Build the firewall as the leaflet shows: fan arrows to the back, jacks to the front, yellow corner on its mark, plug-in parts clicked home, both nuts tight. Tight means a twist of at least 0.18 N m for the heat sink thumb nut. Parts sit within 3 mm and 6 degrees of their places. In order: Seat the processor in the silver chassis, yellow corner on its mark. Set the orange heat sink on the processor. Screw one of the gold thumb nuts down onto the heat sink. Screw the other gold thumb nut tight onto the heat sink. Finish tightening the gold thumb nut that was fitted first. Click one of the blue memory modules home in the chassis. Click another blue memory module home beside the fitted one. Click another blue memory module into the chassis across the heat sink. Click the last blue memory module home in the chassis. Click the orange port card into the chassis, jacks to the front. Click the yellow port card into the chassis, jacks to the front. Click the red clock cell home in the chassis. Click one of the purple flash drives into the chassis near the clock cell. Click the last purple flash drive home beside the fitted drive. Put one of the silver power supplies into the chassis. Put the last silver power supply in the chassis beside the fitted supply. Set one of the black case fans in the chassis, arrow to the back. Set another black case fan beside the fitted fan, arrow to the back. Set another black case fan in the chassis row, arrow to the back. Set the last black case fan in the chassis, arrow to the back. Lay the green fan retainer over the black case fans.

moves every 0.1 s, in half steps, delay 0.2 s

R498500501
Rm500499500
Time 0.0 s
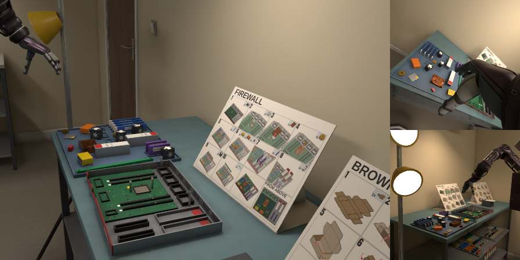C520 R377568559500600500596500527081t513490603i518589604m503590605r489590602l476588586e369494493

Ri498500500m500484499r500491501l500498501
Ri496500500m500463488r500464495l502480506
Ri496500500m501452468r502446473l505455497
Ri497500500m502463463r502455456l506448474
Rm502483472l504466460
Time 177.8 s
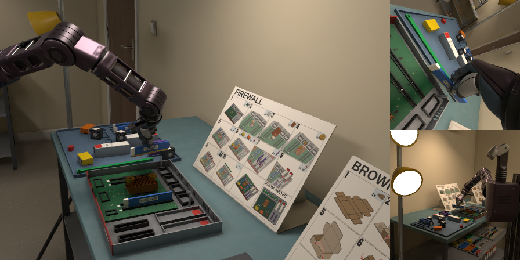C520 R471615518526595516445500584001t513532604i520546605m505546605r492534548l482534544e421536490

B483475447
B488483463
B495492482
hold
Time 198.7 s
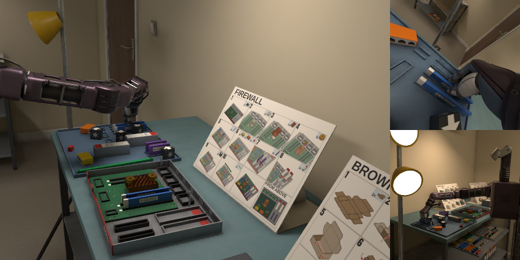C520 R438630616500600500457500590003t513529605i521545606m505545606r491534555l482533550e433581532

Rt502516493m500493496l501500498
R498498501t501515495i498491497l501500498
Rr500500498
Rr500500498l500500498
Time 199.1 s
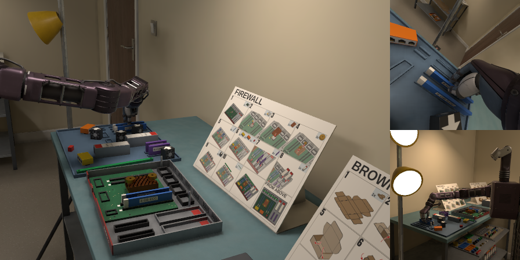C520 R438631616500600500457500590001t513532604i520545606m506546605r492534553l482533548e433581532

Ri498491496r500500498l500500498
hold
R498494499t502515494r500500498l500501498
R498472499
R498446499
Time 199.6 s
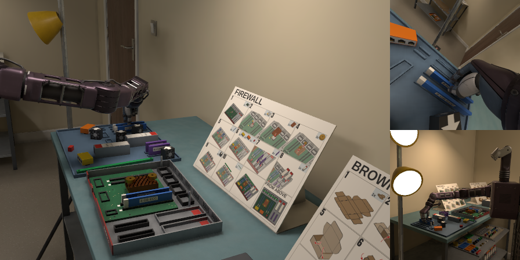C520 R438631616500600500457500590001t513531605i520545606m506545605r492534550l482533546e433581533

R499432496m499494497r500501498l500501499
R500434487
R504448465
R510462438
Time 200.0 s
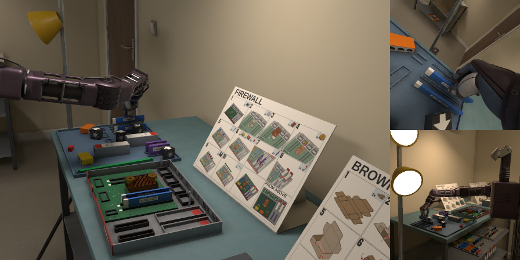C520 R438622616500600500457500590001t513531604i521545606m506546605r492534549l482534544e435577532

R516474409498502501500
R520484394e522488395
R521492385e516488387
R523496384500500500500
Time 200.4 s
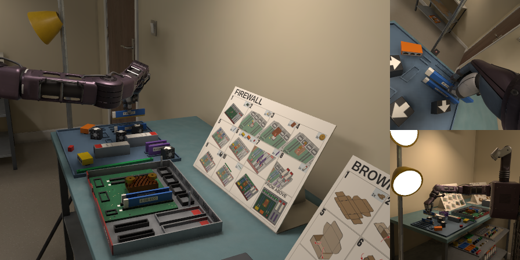C520 R441614604500600500457500590001t513531604i521545606m506546605r492535548l482535544e439573520

R521498385
R521500385501502502500
R521498385
R523500384498502501500
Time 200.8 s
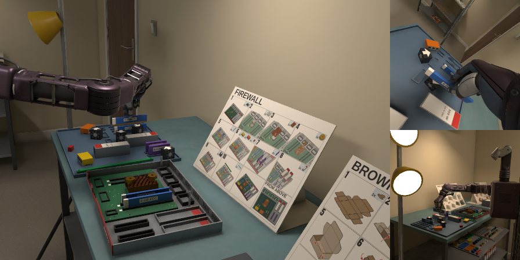C520 R445613581501600500458500591001t513531604i521545606m506546605r492535548l482535544e440571497

R522500387
R522500387
R521498385
R521498385500502500500
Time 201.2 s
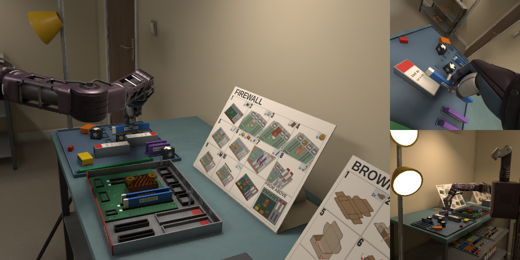C520 R450613557500600500459500591001t513531604i521545606m506546605r492535548l482535544e436569477

R522500387
R522500387
R524502386
R522504389498502501500e465484454
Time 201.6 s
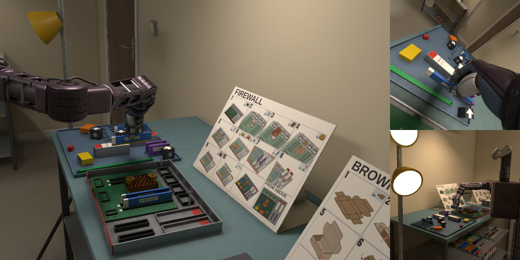C520 R455613534500600501460500592001t513531604i521545606m506546605r492535548l482535544e428563460

R520508400
R516514416
R510526445
R504536474
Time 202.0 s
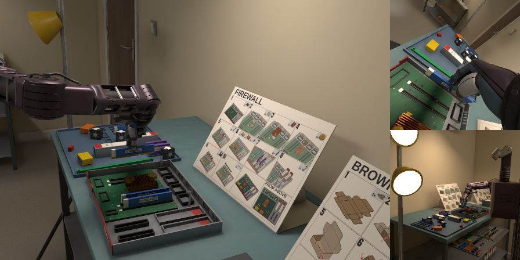C520 R459614511500600500461500592001t513531604i521545606m506546605r492535548l482535544e420559450

R502546493
R500548500
R499534502
R499516502
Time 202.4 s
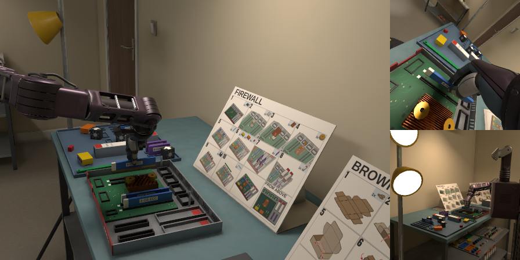C520 R461621503500600500461500592001t513531604i521545606m506546605r492535548l482535544e419559449

hold
hold
hold
Rt503515494r500501499l500501499
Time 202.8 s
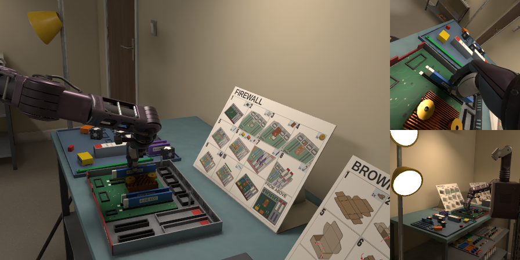C520 R461625503500600500461500592001t513531604i521545606m506546605r492535548l482535544e420560450

hold
R499500502
R499500504
hold
R499498502
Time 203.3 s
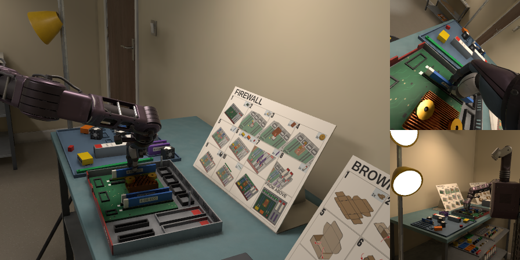C520 R461625503500600500461500592001t514531604i521545606m506546605r492536547l481536543e420560450

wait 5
R498502501500502500500
R498506501500504500500
R496510501499506498500
R497510503
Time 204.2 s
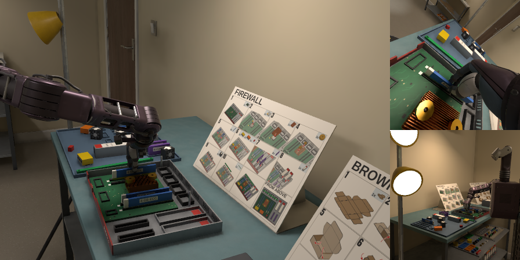C520 R461626503500600500462500592001t514531604i521545606m506546605r492536547l481536543e420560450

R497512503
R499512502
R498508501
hold
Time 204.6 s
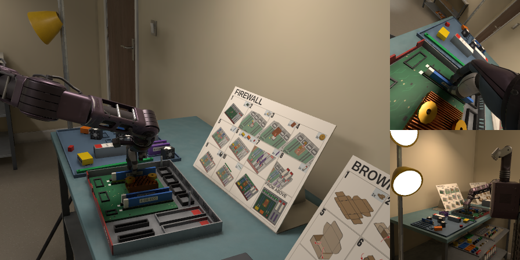C520 R461628503501600500464501593001t514531604i521545606m506546605r492536547l481536543e420560450

R498500501
hold
hold
R498508499t504520492i497489496m499492497
R499514498t506532482i495483491m498486492r500500501l501499501
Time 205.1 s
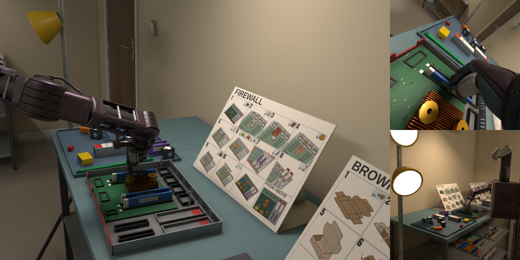C520 R461629503501600500464501593001t513531604i520545605m506546605r492536547l481536543e420560451

R501518496t507540472i493478487m498481488
R501524496i493477487
R503530495t507540472m498481488r499501500
R504534493t506539472m498480487l500501499
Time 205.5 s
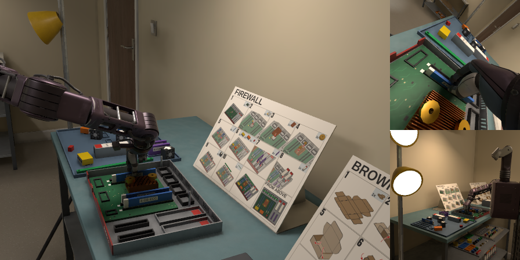C520 R461630503501600500464500593000t513533604i521544605m505545604r492535548l482535543e420560451

R504536493r500501499
hold
hold
hold
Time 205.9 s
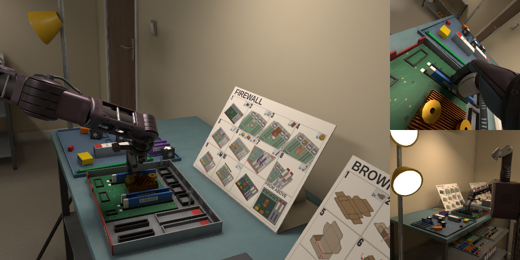C520 R461630503501600501464500593000t513534603i521545606m506546604r492536547l482536543e421560451

R503524495t505533480i494480490m498482491
R501516498t504527486i495483492m498485493
R500510500t503524488i496485493m499487494
R500504500t503521491i496487494m499489495
R498496501t502519492i497488495m499490495
R501492504498500501500t503518493m502490496
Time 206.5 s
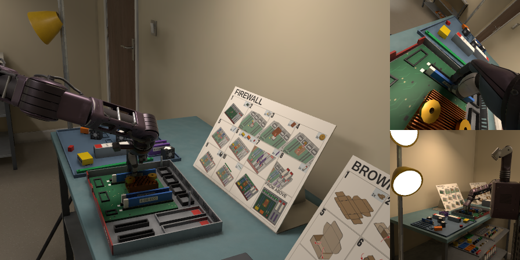C520 R461630503501600500464500593000t513533603i520546606m505546605r492536547l482536543e420560451

R499492502t502517493i498489496m499491496
R499492502t502516494
Ri498490496
Rt502516494
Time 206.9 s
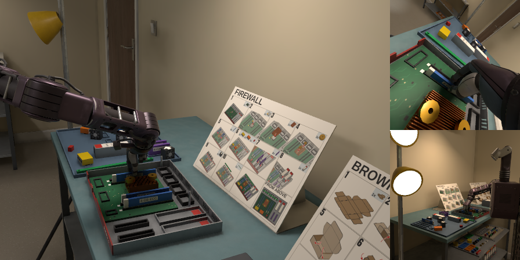C520 R461630503500600499463501593001t513532604i520546606m505546605r492536547l482536543e420560451

Rt502516494m500492496
Rt501508497i499495498m500496498
R498496501t499500500i499500500m499500500
Rt500498500i499502500m500502500
R498496501t500496500i500504500m500504500
R499484502t500492499i500510499m500508499r500500501l500499501
R499464502i500508500m500506500r500498505l501497503
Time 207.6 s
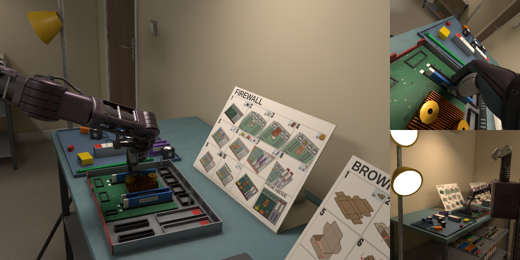C520 R461629503500600500463501593005t512530605i520547606m504548606r492536547l482536543e420560451

R496452507t500496500i500505500r500499503l500499504
R495456516i500501500m501501500r500498505l501498504
R491468538t500504500i500496499m501498499r500499505l500500505
R487478567500498500500t501509498i500494498m500496498r500499503l500500502
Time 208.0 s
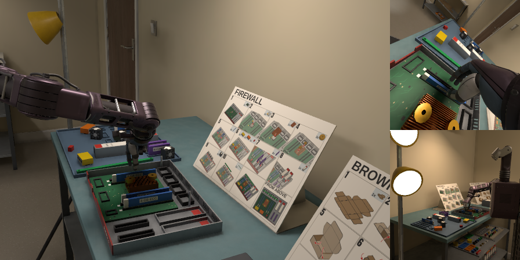C520 R461622504501600499463501593019t512523604i520555606m505554605r492535550l482534546e419559449

R482486591t500503499i500497499m500499499r500500503l500500502
R480492606500498500500t500499501i500501501m500500501l500500501
R478496613i500502501
R477498616500498500500
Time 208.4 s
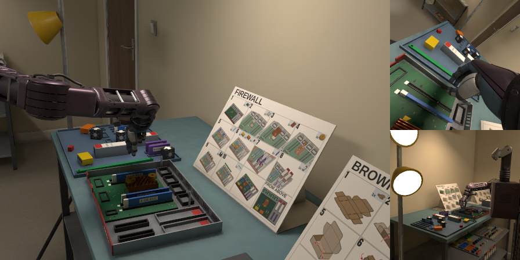C520 R458618518501600499463501593010t513529603i520551604m505552604r492534555l482533549e422560452

R476498614
R478500613502498499500
R478500613502498499500
R476500614e533522582
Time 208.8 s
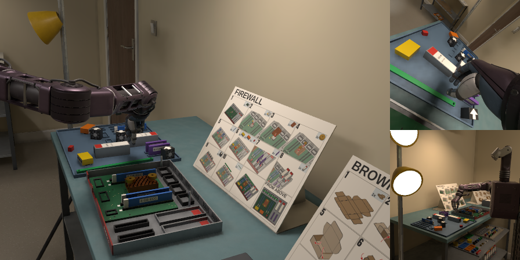C520 R454617541500600499461501592014t513526605i520552605m505553605r492534556l482533550e430565464

R476498614500498500500e528518586
R476498614e524516593
R476500612500498500500e520516599
R476500612502498499500e513514598
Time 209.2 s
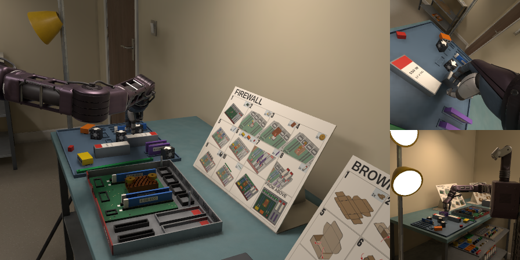C520 R450617564500600499460501592014t513526605i520552605m505553605r492534556l482533550e437570481

R476500612502498499500e508508600
R476502612502498499500
R477504609
R478510605501498498500
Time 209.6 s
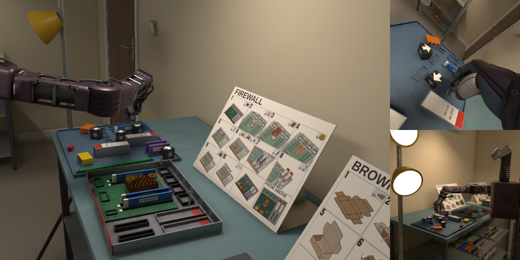C520 R446618588499600500459500591014t513526605i520552605m505553605r492534556l482533550e440573501

R483518587
R487528560
R491526532
R495514512
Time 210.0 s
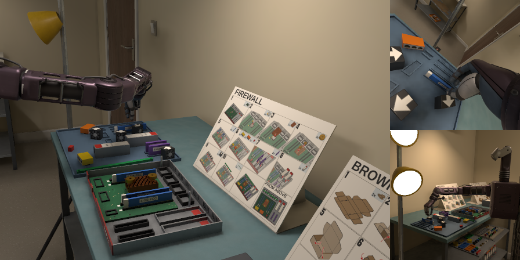C520 R442620608500600500457500591014t513526605i520552605m505553605r492534556l482533550e438575522

hold
R498498499500498500500
hold
R496498499500500500500
